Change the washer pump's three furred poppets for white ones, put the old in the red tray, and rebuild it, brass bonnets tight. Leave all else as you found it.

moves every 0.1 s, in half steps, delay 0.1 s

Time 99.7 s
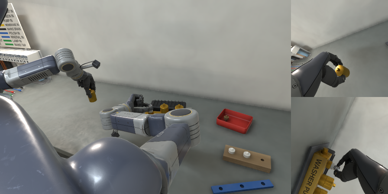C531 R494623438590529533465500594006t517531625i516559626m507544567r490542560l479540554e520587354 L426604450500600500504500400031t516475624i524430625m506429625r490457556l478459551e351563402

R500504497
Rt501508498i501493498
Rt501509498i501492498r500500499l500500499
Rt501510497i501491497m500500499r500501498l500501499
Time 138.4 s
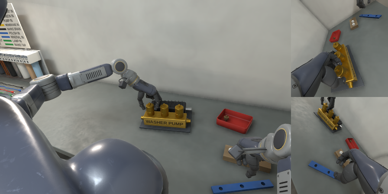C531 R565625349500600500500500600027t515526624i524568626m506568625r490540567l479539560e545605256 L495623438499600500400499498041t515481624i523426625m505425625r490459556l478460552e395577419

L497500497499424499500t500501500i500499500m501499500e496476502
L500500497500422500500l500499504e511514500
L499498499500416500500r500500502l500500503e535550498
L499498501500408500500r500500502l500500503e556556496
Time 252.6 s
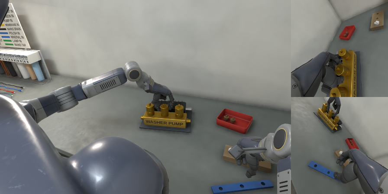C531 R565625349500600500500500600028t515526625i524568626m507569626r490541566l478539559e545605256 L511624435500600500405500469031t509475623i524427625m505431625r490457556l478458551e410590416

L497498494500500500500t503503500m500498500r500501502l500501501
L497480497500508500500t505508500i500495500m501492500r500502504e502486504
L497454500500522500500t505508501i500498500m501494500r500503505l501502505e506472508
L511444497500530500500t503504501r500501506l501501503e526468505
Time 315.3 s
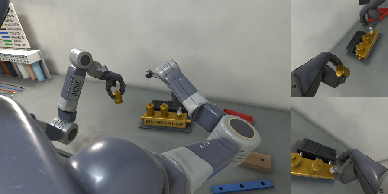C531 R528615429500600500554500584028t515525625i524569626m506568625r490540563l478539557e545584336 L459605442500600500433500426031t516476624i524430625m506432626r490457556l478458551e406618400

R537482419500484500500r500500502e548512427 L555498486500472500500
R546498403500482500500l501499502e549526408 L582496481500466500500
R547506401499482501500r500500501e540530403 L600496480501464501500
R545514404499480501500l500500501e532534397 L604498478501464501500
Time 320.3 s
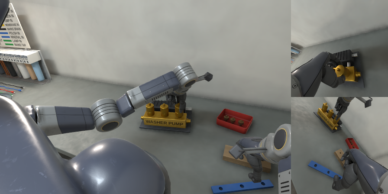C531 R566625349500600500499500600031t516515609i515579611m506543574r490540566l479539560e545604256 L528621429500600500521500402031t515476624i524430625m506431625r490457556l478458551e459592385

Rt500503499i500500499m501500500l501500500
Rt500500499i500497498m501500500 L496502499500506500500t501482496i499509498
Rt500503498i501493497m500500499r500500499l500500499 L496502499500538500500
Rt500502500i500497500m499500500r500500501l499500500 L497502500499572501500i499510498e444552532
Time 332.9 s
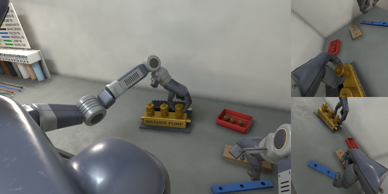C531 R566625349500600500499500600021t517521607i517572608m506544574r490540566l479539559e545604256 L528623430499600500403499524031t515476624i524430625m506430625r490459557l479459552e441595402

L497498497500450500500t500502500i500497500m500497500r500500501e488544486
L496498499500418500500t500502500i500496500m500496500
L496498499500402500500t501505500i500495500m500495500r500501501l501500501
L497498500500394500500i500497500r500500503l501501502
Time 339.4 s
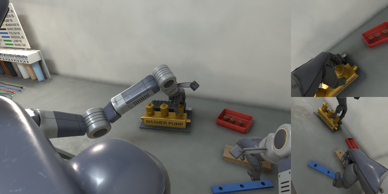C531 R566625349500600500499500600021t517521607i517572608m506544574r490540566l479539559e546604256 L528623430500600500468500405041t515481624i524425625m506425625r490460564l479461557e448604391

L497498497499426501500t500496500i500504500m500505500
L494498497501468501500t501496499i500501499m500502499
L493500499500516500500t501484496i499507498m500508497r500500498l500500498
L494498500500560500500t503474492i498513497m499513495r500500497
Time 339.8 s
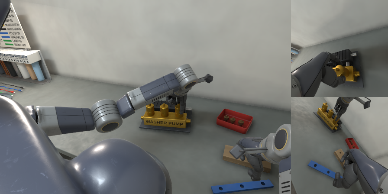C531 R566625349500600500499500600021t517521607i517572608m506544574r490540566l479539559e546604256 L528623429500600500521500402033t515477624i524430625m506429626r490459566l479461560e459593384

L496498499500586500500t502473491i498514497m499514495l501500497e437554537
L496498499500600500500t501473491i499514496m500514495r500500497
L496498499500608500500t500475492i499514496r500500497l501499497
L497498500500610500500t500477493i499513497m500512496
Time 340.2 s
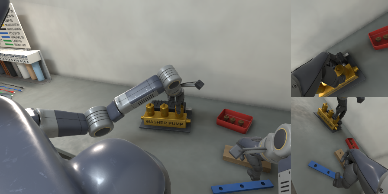C531 R566625349500600500499500600021t517521607i517572608m506544574r490540566l479539559e546604256 L528623429500600500463500407030t517475624i524430625m505430625r490459562l479461557e447604391

L496498499500608500500t499480494i498511497m500511496r500500497l500500498
L496498499500606497500t499482495i498510498m500509497l500500498
L497498500499606499500t499485496i498508498m500508497r499499497l500500498
L497498500499604499500t500486497m500508498l500499498
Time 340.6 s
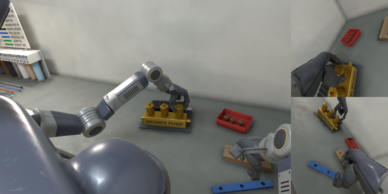C531 R566625349500600500499500600021t517521607i517572608m506544574r490540566l479539559e545604256 L528623429499600500407499464030t515475624i524431625m506430625r491460559l479460554e438606397

L496498499499596499500t500490498i499506499m500506498r500500499
L497498497500562497500t500496500i500502500m500502500r500500501l500500501
L497498497499516499500t500500499i500499500m500499500
L496498499500464500500t500501500i500498500m500498500r500500501
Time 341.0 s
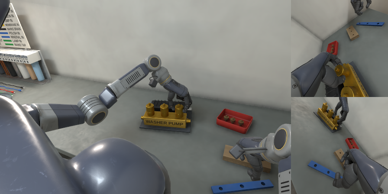C531 R566625349500600500499500600021t517521607i517572608m506544574r490540566l479539559e545604256 L528623430500600500404500528032t515477624i524430625m506430625r490459558l479459552e442596401

L496498499500424500500t500502500i500496500m500497500
L496498499499406499500t500504500i500496500m500496500
L499498499500400500500t500504500i500496500m500496500r500500502l501501502
L500498497500396500500i500498500m501498500r500500504l500501504
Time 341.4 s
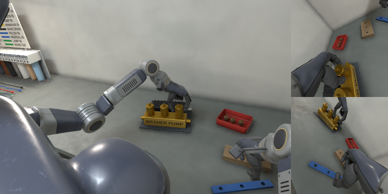C531 R566625349500600500499500600021t517521607i517572608m506544574r490540566l479539559e545604256 L527623430500600500402500481038t515479624i524426625m506426626r490459559l479460553e438605398

L500498497500394500500r500500504e528500480
L499500499500392500500r500500503l500500504
L499498501500392500500t500499500i500501500m500501500r500500504
L499498499500394500500t500495500i500505500m500506500
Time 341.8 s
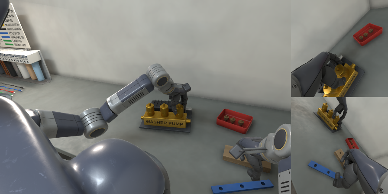C531 R566625349500600500499500600021t517521607i517572608m506544574r490540566l479539559e546604256 L528623429500600500446500416043t515482624i524424625m507424626r490459563l478461558e443606393

L499498499501398501500
L497498497500418503500t500496500i500505500m500506500
L496498496500458500500t501498500i500501500m500501500
L496498499500506500500t502485497i499506499m499507497r500500498l500500499
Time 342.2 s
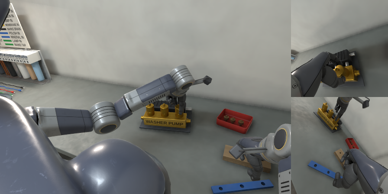C531 R566625349500600500499500600021t517521607i517572608m506544574r490540566l479539559e546604256 L528623430500600500516500401034t514478624i524429625m507429626r490459566l479461559e458594385

L494500500499552501500t503473492i498513497m499514494r500500497l501500497e461536526
L494498500500582500500t502471490i498515496m499516494
L494498500500598500500t501472491i499515496r500500497l501499497
L494498500500606500500t500475492i499514496m500514495r500500497
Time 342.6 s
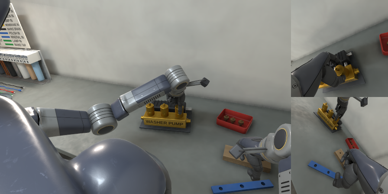C531 R566625349500600500499500600021t517521607i517572608m506544574r490540566l479539559e546604256 L528623429500600500485500401030t517475624i523431625m506430625r490459563l479461557e451600389

L496498499500608500500t499477493i499512497m500513496l500500498
L496498499500610500500t498481495i498510498m500511497r500500497l500500498
L496498499499608499500t498484496i499509498m500510497l500500498
L497498500499606499500t498487497i499507499m500508498r500499497l500499498
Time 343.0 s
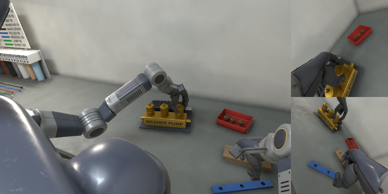C531 R566625349500600500499500600021t517521607i517572608m506544574r490540566l479539559e545604256 L528623429499600500418499443030t516475624i524431625m506430625r491460560l479460554e439607395

L496498502499604499500t498489498l500499498
L497498500500602497500t499490498i499505499m500506498
L496498499500570497500t500496499i500502499m500503499l500501500
Lt500500499i500499500m500499500r500501501l500501501
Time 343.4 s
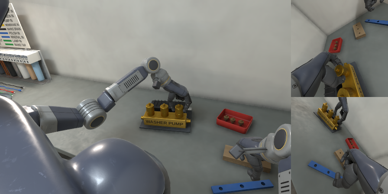C531 R566625349500600500499500600021t517521607i517572608m506544574r490540566l479539559e545604256 L528623429499600500402499518031t515476624i524431626m506430626r491459557l479459552e441598400

L497498500499474499500t500501500i500498500m500498500
L496498499500430500500t500502500i500497500m500497500
L496498499500408500500t500503500i500496500m500496500e473550488
L499498499500400500500t500504500i500496500m500496500r500500503l500500502
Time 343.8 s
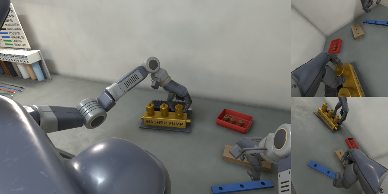C531 R566625349500600500499500600021t517521607i517572608m506544574r490540566l479539559e545604256 L528623430500600500400500504036t515478624i524428626m506427626r491460558l478460553e439601400

L499498499499396499500m500498500r500500504
L500500497499394499500r500501503l501501505
L499500499500392500500r499500502
L499498499500392500500r499500502l500501504
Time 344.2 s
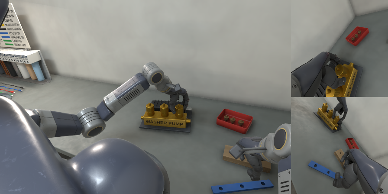C531 R566625349500600500499500600021t517521607i517572608m506544574r490540566l479539559e546604256 L528623430500600500427500432043t515482624i524424626m506424626r491460562l478460555e440607395

L499498499499394501500t500495500i500506500m500506500r500499504
L497498497499396501500
L497498497501412501500i500506500m500506500r500500502
L497498497501450501500t500499500i499502500m500502499
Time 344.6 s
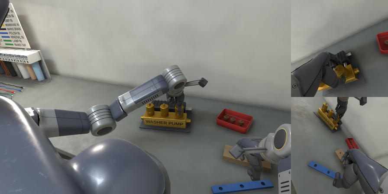C531 R566625349500600500499500600021t517521607i517572608m506544574r490540566l479539559e546604256 L528623430501600500499500400035t515479624i524428626m506429626r490460566l478461559e454598388

L496498499499496501500t502486497i499507498m500507497r500500498l501499499
L494500500499544501500t503474492i498512496m500513495r500500497l501499497e464532523
L494500500500578500500t502479494i499510497m500510496r500500497
L496498499500596500500t501479494r500500497l501500497
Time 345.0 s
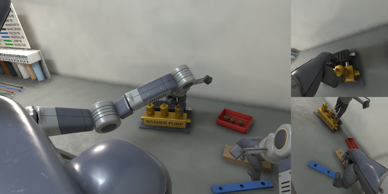C531 R566625349500600500499500600021t517521607i517572608m506544574r490540566l479539559e546604256 L528623430500600500506500400031t515477624i524431625m506431625r490460564l479461558e455596387

L496498499500604500500t501478493i499511497m500510496r500500497
L496498499499608499500t501477493i498512497m500511496r500500497l500500498e438530532
L496498499499610499500t500478493r500500497l500500498
L497498497501608499500t500479494l500500498
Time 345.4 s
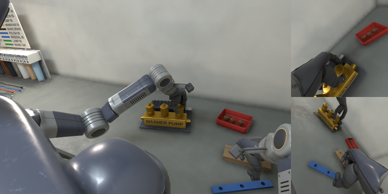C531 R566625349500600500499500600021t517521607i517572608m506544574r490540566l479539559e546604256 L528623429499600500435499424030t516475624i524430625m506431625r490460561l479460555e441606394

L497498497500606497500t500480495m500510497r500499497l500499498
L496498499499606499500t500481495i499511498l500499498
L496498499499604499500
L497498497500578497500t500482495i499510498r499499499l500499499
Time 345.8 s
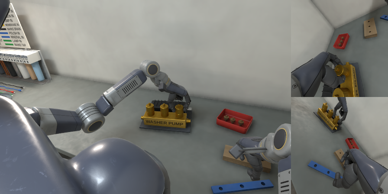C531 R566625349500600500499500600021t517521607i517572608m506544574r490540566l479539559e546604256 L528623430499600500400499495031t515475624i523430625m506430625r490459557l479460552e438602400

L497498497500536497500t500484496m499509497
Lt500484496i499509498r500499499
Lt500485496i499508498m500508497r500498499
Lt499491498i500505499m501505499r500499499
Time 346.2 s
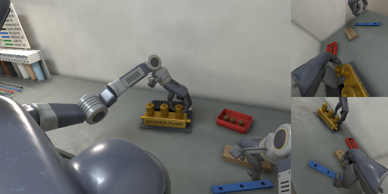C531 R566625349500600500499500600021t517521607i517572608m506544574r490540566l479539559e545604256 L528623430500600500405500530031t515476624i524430625m506430625r490458556l478459551e442595401

Lt500496499i500502499m500502499
Lt501500500i500499500m499500500r500501501
L496498499500476500500t501501500i500498500m499499500
L496498499500436500500t500502500i500497500m500497500
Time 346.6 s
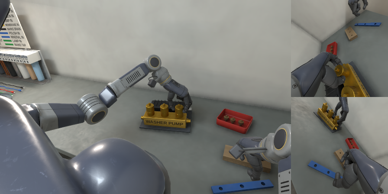C531 R566625349500600500499500600021t517521607i517572608m506544574r490540566l479539559e545604256 L528623429500600500405500530033t514477624i524429625m506429625r490458556l478459551e442595401

L496498499500412500500t500503500i500496500m500496500
L497498500500402500500t500504500
L499498499499398499500i500498500r500501502l500501501
L500500497499394499500m501499500r500500504l500501503
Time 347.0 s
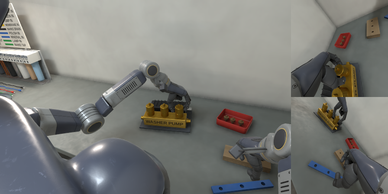C531 R566625349500600500499500600021t517521607i517572608m506544574r490540566l479539559e546604256 L527623430500600500405500470040t515480624i524425625m505425625r490458557l478459551e437605398

L500500497500392500500r500501503l500501503e541488478
L499498499500392500500r500501506l501501505
L497498500500392500500t500495500i500505500m500505500r500501506l501501506
L499498499499396501500t500496500
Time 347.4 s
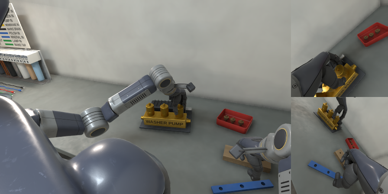C531 R566625349500600500499500600021t517521607i517572608m506544574r490540566l479539559e546604256 L528623430501600500466500406042t515482624i524425625m506425625r490460563l479461556e448602391

L497498497500406503500t500496500i500505500m500505500
L496498496500442503500t500497500i500504500m500504500
L496498499500486500500t501495500m500503499
L494500500500536500500t502481495i498510497m500510496r500500498l500500498
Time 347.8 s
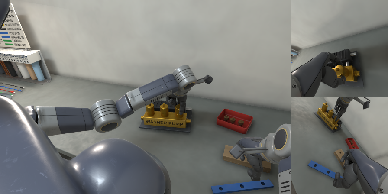C531 R566625349500600500499500600021t517521607i517572608m506544574r490540566l479539559e546604256 L528623429500600500520500402034t515478624i524429626m506429626r490460566l479461560e459593385

L496500499500574500500t504469489i498515495m499515493r500500497e444552535
L496498499500592500500t502471490i498514496m499513495r500500497l501500497
L496498499500602500500t501473491i498515496m500513495r500500497
L497498500500608500500t500475492m500513496r500500497l501499498
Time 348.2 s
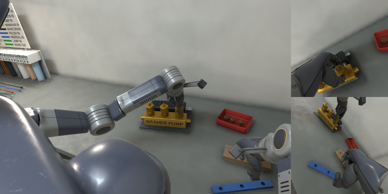C531 R566625349500600500499500600021t517521607i517572608m506544574r490540566l479539559e546604256 L528623429500600500474500403030t516475624i524430625m505431624r490460563l479461557e448602391

L497498500499608499500t500478493i498514496m500512496r500500497l500500498
L497498497499608499500t500480494i499512497m500511497r500500497l500500498
L497498497499606499500t499483496i499511498m500509498l500500498
L496498499499604499500t499486497i499509499m501508498r500499497l500499498
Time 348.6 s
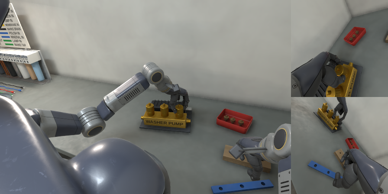C531 R566625349500600500499500600021t517521607i517572608m506544574r490540566l479539559e545604256 L528624430499600500411499454030t516475624i524430625m505431625r490460560l479460555e438606397

L496500499499604499500t499487497i499509498l500499498
L497498497499584499500t500493499i499505499m500505499r500500499l500500499
L497498497499544499500t500499500i500500499m499501500r500501501l500501501
L497498497499494499500t501500500i500498500m499499500
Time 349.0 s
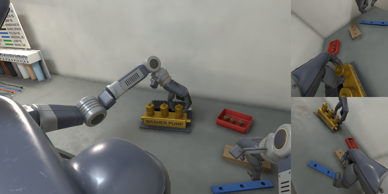C531 R566625349500600500499500600021t517521607i517572608m506544574r490540566l479539559e545604256 L528623430500600500403500525031t514477624i524430625m506431626r491459557l479460552e441596401

L496500499500446500500t501501500i500497500m500497500r500500501e483546486
L496500499500414500500t501502499i500496500m500496499
L496498499500400500500t500505499i500495500m500495499r500500502l501500502
L497498497500394500500t500504500i500497500r500500503l500500503
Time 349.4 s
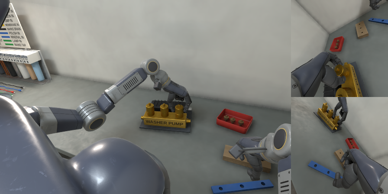C531 R566625349500600500499500600021t517521607i517572608m506544574r490540566l479539559e545604256 L528624430500600500400500493036t515478624i524427625m506427625r491460559l478460553e438603399

L500498497500392500500i500499500m501498500r500500503l500500503
L500498500500392500500l500500503
L499498499500392500500r500500502
L499498499500392500500t500495500i500505500m500504500r499500504l500500503
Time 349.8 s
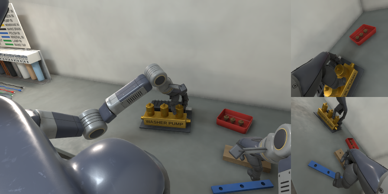C531 R566625349500600500499500600021t517521607i517572608m506544574r490540566l479539559e545604256 L528624429500600500437500422044t515482624i524424625m506424625r491460562l479461557e442607393

L499498499501394501500
L497498497500404503500t500495500i500505500m500504500
L497498497500438500500t500496500i500504500m500504500
L496498499500480500500t500501500i499500500m500499500
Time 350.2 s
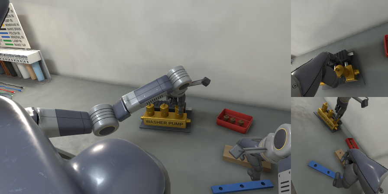C531 R566625349500600500499500600021t517521607i517572608m506544574r490540566l479539559e546604256 L528624429500600500511500401035t515478624i524429625m506428625r490460566l478461560e457596385

L494498500500530500500t501487497i499507498m500505498r500499499l501500499
L494500500500570500500t503473492i498514497m499512496r500500497l501500497
L494500500500592500500t503466487i498517495m499515494
L496498499500604500500t502469489m500513496r500500497l501500497e433546535
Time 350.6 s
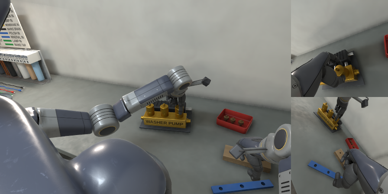C531 R566625349500600500499500600021t517521607i517572608m506544574r490540566l479539559e546604256 L528624429500600500486500401030t516475624i524430625m506430624r490460564l479461558e450603388

L496498499500608500500t501471490m500513496r500500497
L497498500500610500500t500474491i498516496m500512496l501500498
L497498500500610500500t500477493i499513497m500511497r500500497l500500498
L496498499499610499500t499480494i499511497m500509497l500500498
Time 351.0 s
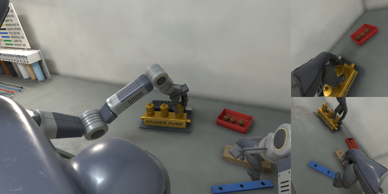C531 R566625349500600500499500600021t517521607i517572608m506544574r490540566l479539559e545604256 L528624429499600500424499435029t516475624i524430625m506431624r490460561l479460556e441608394

L497500500499608499500t499483496i499510498m501508498r500499497l500500498
L497500500500606497500t499486496i499509498m501507498l500499498
L496498499500586497500t499491498i499505499m500504499r500500499l500500499
L497498497499544499500t500499500i500501500m499501500r500501501l500500501
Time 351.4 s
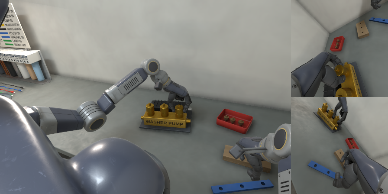C531 R566625349500600500499500600021t517521607i517572608m506544574r490540566l479539559e545604256 L528624430499600500401499511030t515475624i524430625m506430625r490460558l478460553e440600399

Lt500501500i500498500m499499500
L496498499500502500500t500501500i500497500m500497500
L496498499500488500500t500502500i500496500m500496500
L499498499500458500500t500505500i500495500m500495500r500500502l500500501
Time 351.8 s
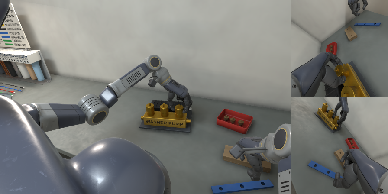C531 R566625349500600500499500600021t517521607i517572608m506544574r490540566l479539559e545604256 L528624430500600500405500530034t515477624i524428625m505428625r490461559l478460554e443595400

L497500500500434500500i500497500m500497500r500500504l500500503
L496498499501428499500i499499500m501499500r500500503
L497498497501428499500t500494500i499505500m501504500r500499505l501501505
L499498499499428499500t500494500
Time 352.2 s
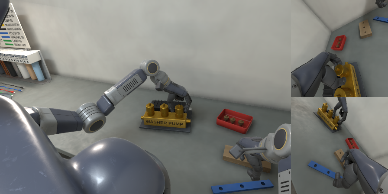C531 R566625349500600500499500600021t517521607i517572608m506544574r490540566l479539559e545604256 L528624430500600500401500488043t515482624i524424625m506424625r490461562l478460556e438604398

L499498499499442499500i500505500m500504500
L497498500500470500500t500501500i500501500m500504500
L497498500500512500500t501495499i500503499m500502499
L497500500499562501500t502479494i499510497m500508497r500500498l500500498
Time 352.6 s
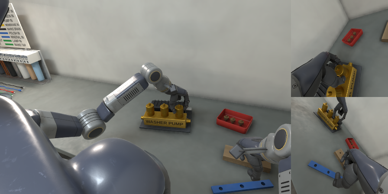C531 R566625349500600500499500600021t517521607i517572608m506544574r490540566l479539559e545604256 L528624429500600500413500450034t515478624i524429626m506428625r490460566l479461560e439608395

L496500499500596500500t503467488i498516495m499514495r500500497l501500497
L497498500501604499500t503467488i498517496m499514495
L497498500500588497500t502469489r500500497l501499497
L499496499499548499500t501470490i498516496r500500497
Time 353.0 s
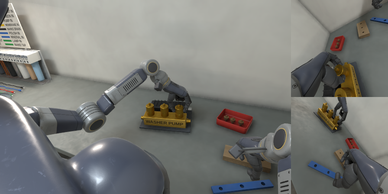C531 R566625349500600500499500600021t517521607i517572608m506544574r490540566l479539559e545604256 L528624429499600500400499509030t516474624i524430625m506430624r490460563l479461557e440601399

Lt501473491i498514496m500511496r500500497l500500498
Lt500477493i499511497m500509497r500500497l500500498
Lt499480495i499510498m501507498l500500498
Lt499483495i499509498m501506498r500499498l500499498
